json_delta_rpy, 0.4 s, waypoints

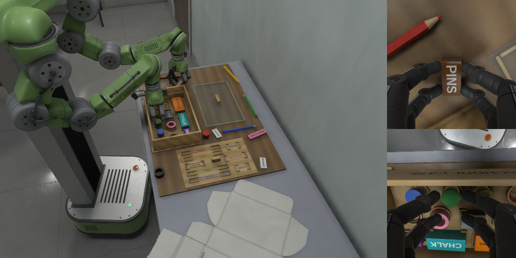R 352 -18 73, 4 -7 -100, -26 96 -8, 28, tips 18 -22 147, 18 22 147, -18 22 147, -18 -22 147. L 427 256 30, 0 0 -100, 92 -40 0, 22, tips 19 18 146, 18 -20 146, -18 -19 146, -18 20 146. Base. Camera 527 -892 964, -2 67 -74, 100 2 0

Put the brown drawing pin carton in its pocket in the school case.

{"right": {"position": {"x": 38.6, "y": 31.6, "z": 71.6}, "rotation": {"roll": -0.2, "pitch": 0.0, "yaw": 0.0}, "thumb": {"thumb_x": 0.0, "thumb_y": 0.4, "thumb_z": 0.0}, "index": {"index_x": 0.0, "index_y": 0.1, "index_z": -0.1}, "middle": {"middle_x": 0.0, "middle_y": 0.1, "middle_z": 0.0}, "ring": {"ring_x": 0.0, "ring_y": 0.1, "ring_z": 0.1}}, "left": {"position": {"x": 0.3, "y": 0.3, "z": 8.9}, "rotation": {"roll": 0.3, "pitch": 0.5, "yaw": 0.5}, "grip": 0.06, "thumb": {"thumb_x": 0.0, "thumb_y": -8.9, "thumb_z": -3.3}, "index": {"index_x": 0.0, "index_y": 13.0, "index_z": -4.4}, "middle": {"middle_x": 0.0, "middle_y": 13.1, "middle_z": -5.0}, "ring": {"ring_x": 0.0, "ring_y": -13.1, "ring_z": -4.3}}, "base": {"forward": 0.0, "left": -0.1, "turn_left": 0.0}}
